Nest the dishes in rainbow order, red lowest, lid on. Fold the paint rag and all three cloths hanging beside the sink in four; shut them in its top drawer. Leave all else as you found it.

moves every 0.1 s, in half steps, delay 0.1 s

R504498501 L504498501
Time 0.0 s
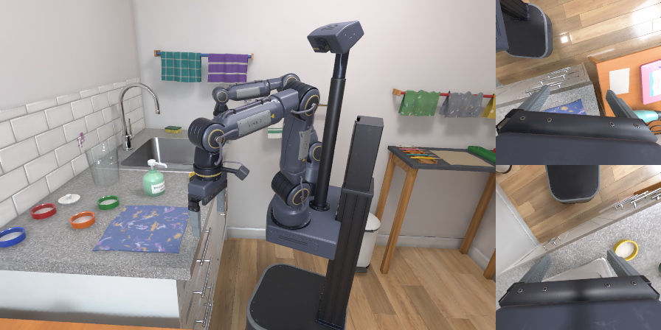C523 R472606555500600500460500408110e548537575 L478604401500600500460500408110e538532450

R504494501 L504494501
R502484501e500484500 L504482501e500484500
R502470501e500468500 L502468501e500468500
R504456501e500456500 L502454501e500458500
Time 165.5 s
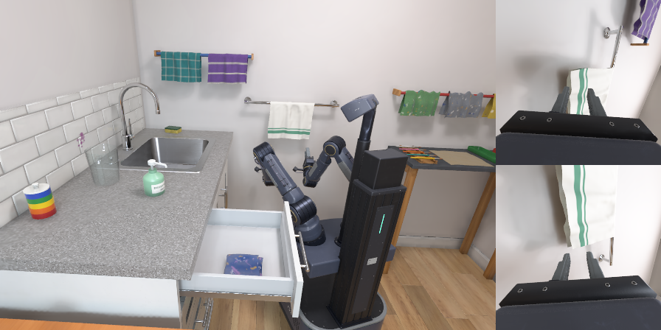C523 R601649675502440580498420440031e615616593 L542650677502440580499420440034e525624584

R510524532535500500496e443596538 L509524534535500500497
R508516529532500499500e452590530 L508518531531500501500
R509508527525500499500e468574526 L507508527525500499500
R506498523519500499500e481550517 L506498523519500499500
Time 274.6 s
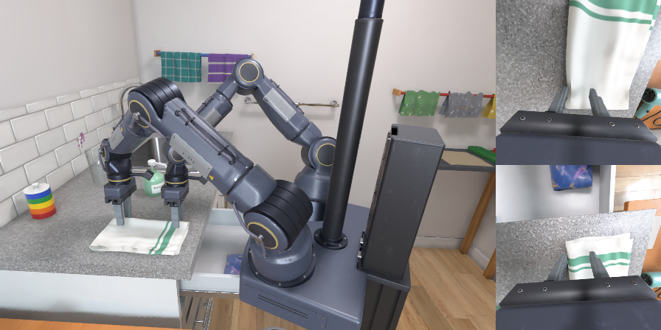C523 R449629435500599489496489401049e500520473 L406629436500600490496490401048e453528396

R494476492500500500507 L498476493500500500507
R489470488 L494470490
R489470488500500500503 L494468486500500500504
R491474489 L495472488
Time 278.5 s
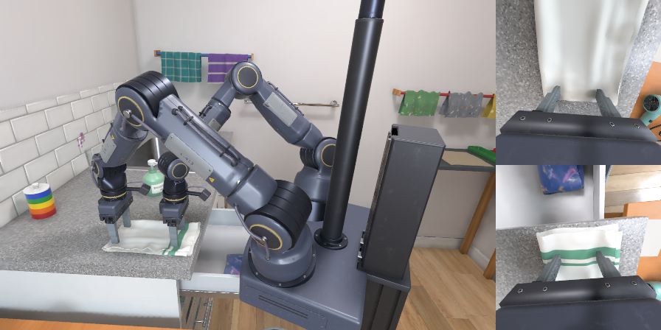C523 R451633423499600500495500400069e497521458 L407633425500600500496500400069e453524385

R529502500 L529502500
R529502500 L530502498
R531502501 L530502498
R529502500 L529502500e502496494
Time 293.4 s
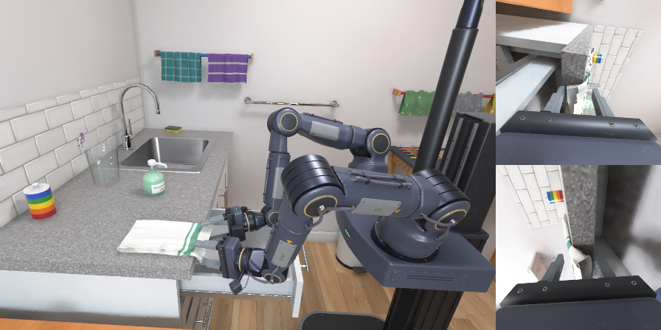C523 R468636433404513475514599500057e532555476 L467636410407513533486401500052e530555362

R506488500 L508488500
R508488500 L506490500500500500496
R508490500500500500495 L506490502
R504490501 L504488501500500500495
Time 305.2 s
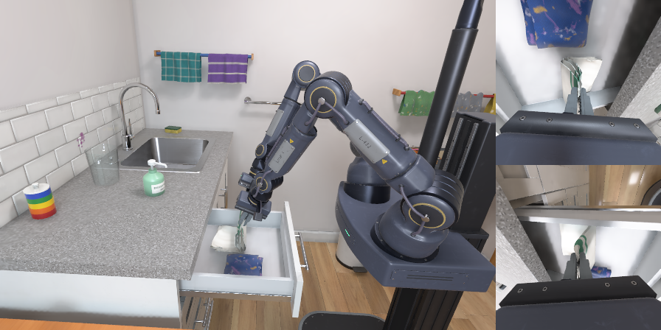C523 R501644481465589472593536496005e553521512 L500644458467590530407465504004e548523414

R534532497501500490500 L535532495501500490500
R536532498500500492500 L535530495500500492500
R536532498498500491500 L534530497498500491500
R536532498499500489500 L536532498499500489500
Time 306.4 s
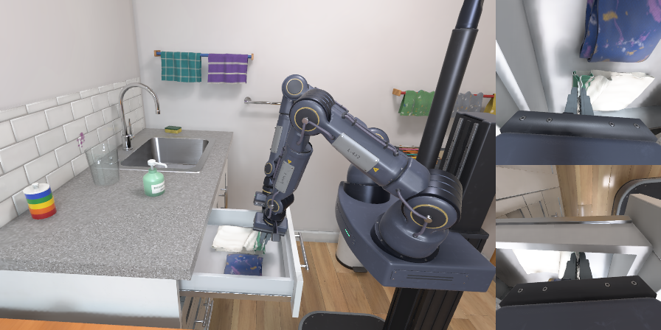C523 R520663480482594471598518496005e546533518 L519663457484594530402482504004e540534416

R504500499 L502500499500500500500
hold
hold
hold
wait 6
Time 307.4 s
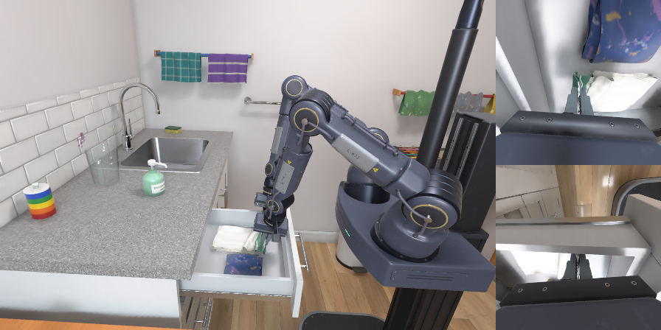C523 R520663480482594471598518496005e546534519 L519663457485594530402483504004e540534416

R504496499500500500510 L504496499500500500510
R506494500500500500513 L507494498500500500513
R509492498 L509490498
R509490498500500500516 L509488498500500500516
R509486498 L509486498
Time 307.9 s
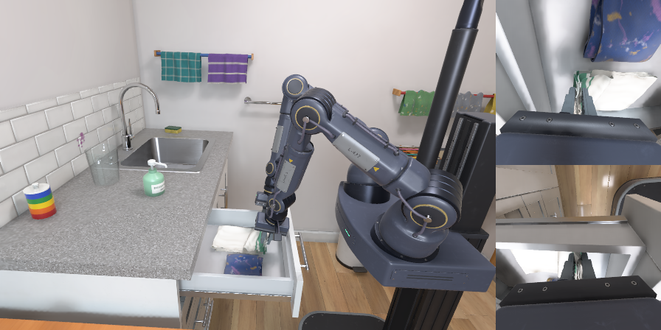C523 R521662480482594471598518496019e546534519 L520662457485594530402482504019e541533417

R509484498500500500503 L509486498500500500503
R509484498 L509484498
R511484497 L509484498
R513480498 L511482499
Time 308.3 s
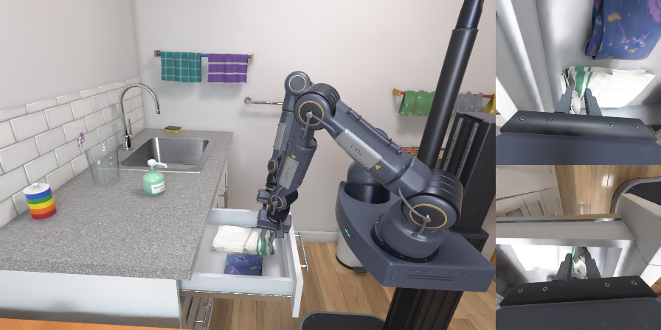C523 R522660480482594471598518496024e548531519 L522660456485594530402483504023e543530416

R513478498 L513478499
R515478498 L515476498
R515476500500500500503 L515474498500500500503
R511472499 L511472499
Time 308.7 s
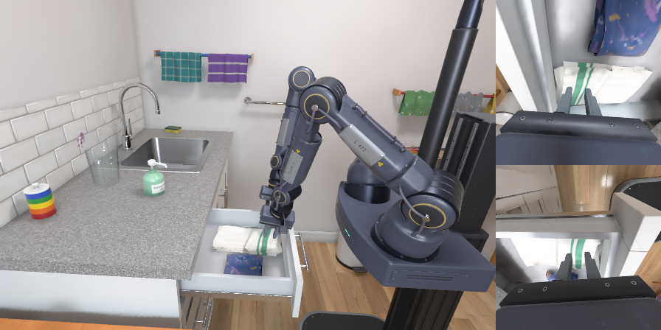C523 R525655480482594471598518496024e551526518 L524655456485594530402483504023e545526416

R507468498 L506468500499500502500
R501458498501500502500 L501458498501500502500
R496448499501500504500 L496448499501500504500
R494438498500500506500 L494438498500500506500
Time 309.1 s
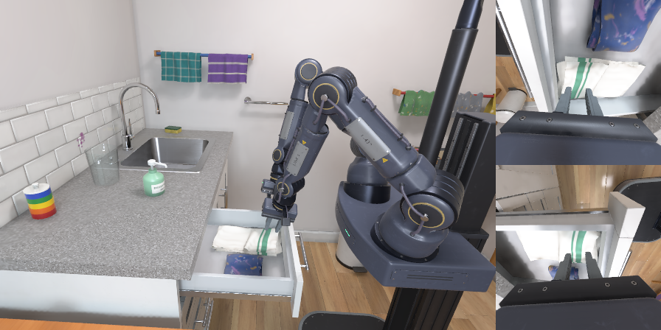C523 R526647480481594472598519496027e556519514 L525647456483594530402481504026e550520414

R494436498500500506500 L494436498500500506500
R496442499501500504500 L494444498501500504500
R494452498501500504500 L494452500501500504500
R496466499 L496464501
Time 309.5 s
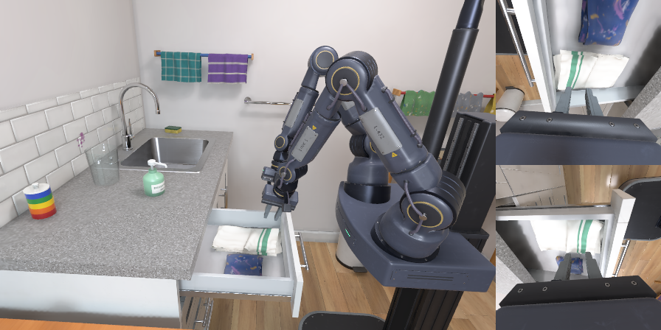C523 R525636480477593472597522495027e566508507 L524636456480593530403478504026e557512410

R498476499 L498476499499500502500
R500488500499500502500 L500488500
hold
hold
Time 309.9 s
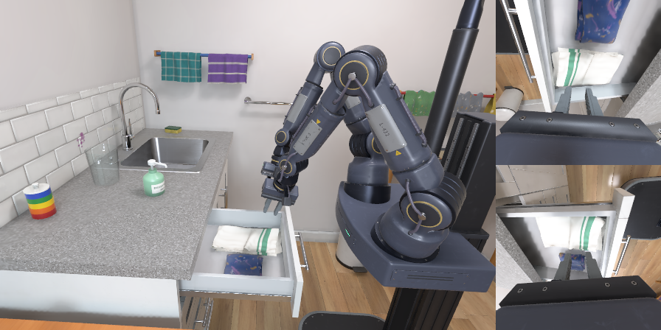C523 R524630480476593472597524495027e570505505 L523630456478593530403476504026e561509408

R501498498
hold
R501498498502500501500 L501498498
R495500503503500503500 L493496502503500503500
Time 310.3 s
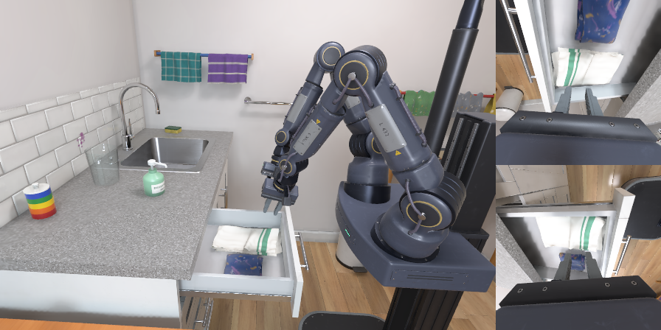C523 R524630480475593472597524495027e570505505 L523630457478593530403476504026e561509408

R488500507507498506500 L483494508504502507500
R478500510511498512500 L469490514509502511500
R469500514517498515500 L455488518512502516500
R460500518521498521500 L440484522517504521500
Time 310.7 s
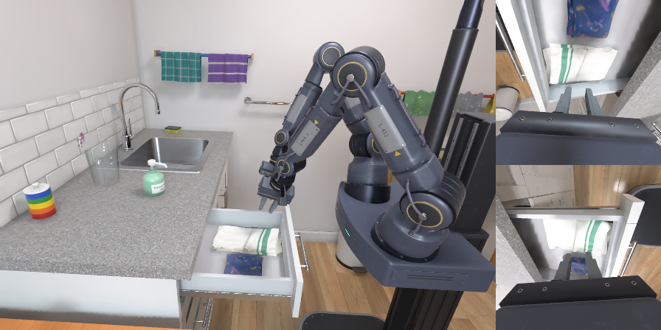C523 R520631482470593477595530498027e570505504 L518629459473590535405470504026e560509407

R450496521524498524500 L430478526520504526500
R446492520526498526500 L424472524521504527500
R444486515525498528500e482510497 L423468524521504529500e463522471
R443482511523498529500e482512503 L420466517520502531500e463524469
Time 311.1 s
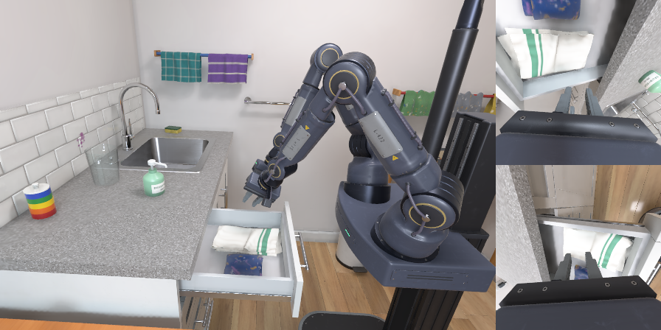C523 R509630486455589492589546507027e567506501 L502624464459578547412453501026e555512404

R443476509522496531500 L421462513520502533500e466526472
R445472503522496531500 L425458508520502533500e470524473
R446466499522496531500 L427456502520500533500
R448462493520496533500 L430454499520498533500
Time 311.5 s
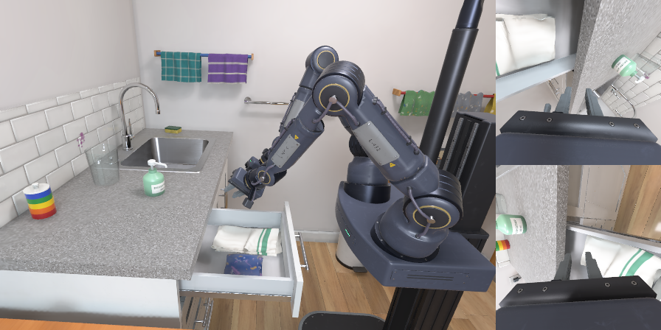C523 R496625487436577505576562518027e564508501 L485616467444559558425434495026e548517398

R453460491518496532500 L433454493520498533500
R456456487518496532500 L437450486518496532500
R457452482517494534500 L439448481516496532500
R460448478515494535500 L441448475515496533500
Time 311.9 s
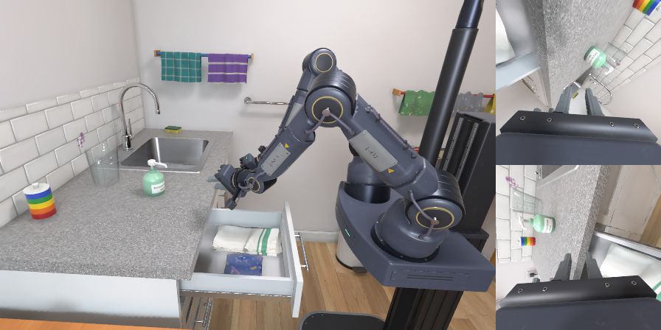C523 R486616485420558511559575530027e560510497 L471606465431536563443420483026e543522394

R463446477513494535500 L444448472515494533500
R468444472511494534500 L449448467516492532500
R473442470511494534500e487512482 L453446462515492533500
R477440464510494536500e485514481 L455446454514490533500
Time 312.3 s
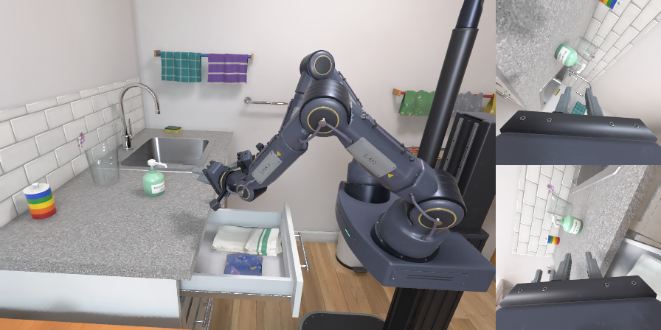C523 R478605480407535512537584539027e558512492 L458596458422512562464411472026e540526390

R481438463510494536500 L460446451514490533500
R488440461509492536500 L465448448512490532500
R493436459508492538500 L469448441511488534500
R497438458506492537500 L474448438511486534500
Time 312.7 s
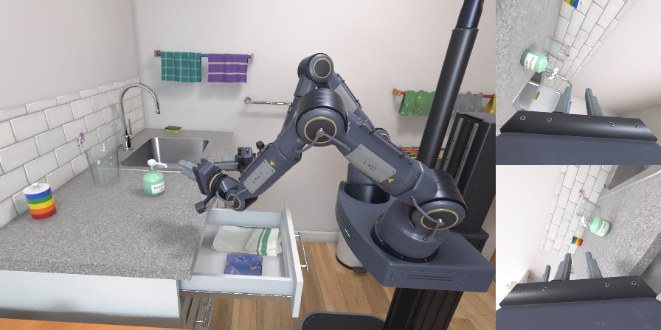C523 R474592472401509508512588546027e556514487 L450584447418487556489408462026e537530386

R504438457504492537500 L477452435512486532500
R510440457502492536500 L484454433512486532500
R515440456502492536500 L489456430510486532500
R521440456502490536500 L492456427510484532500
